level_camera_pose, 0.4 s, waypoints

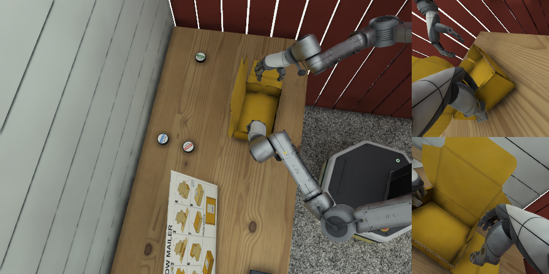R 179 1259 698, -3 100 -8, -98 -1 18, 63, tips 12 11 134, 25 91 136, 6 90 135, -11 91 131. L 99 1341 471, -29 95 11, -24 3 -97, 1, tips 17 -37 122, 20 -60 122, 7 -48 65, -11 -45 66. Base. Camera 1388, -7 94 33, 100 7 0
R545815424497600492402499518063t500500500i500500500m500500500r500500500 L525835368471595511476503403001t500500500i500500500m500500500r500500500 B500500500

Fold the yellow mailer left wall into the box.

R542815420498600492401499517064r499500500 L523836363470595510477503403000t501496499m500501507 B499486491
